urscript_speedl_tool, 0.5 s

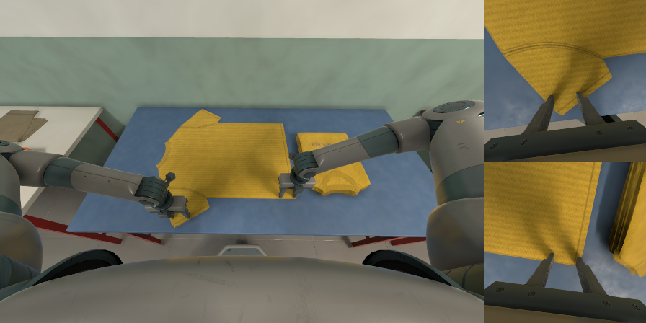R 210 702 286, 1 100 1, 100 -1 1, 55. L -266 702 193, 1 100 0, 100 -1 0, 56. Base. Head 0 56. Camera 716, 0 83 56, 100 0 0

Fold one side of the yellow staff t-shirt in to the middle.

speedl(in_tool([0.000, -0.010, 0.000, 0.00, 0.00, 0.00]), a=5) # right
rq_move(179) # right
speedl(in_tool([0.000, 0.000, -0.001, 0.00, 0.00, 0.00]), a=5) # left
rq_move(174) # left
set_base([0.000, 0.000, 0.000])
set_head([0.00, 0.00])
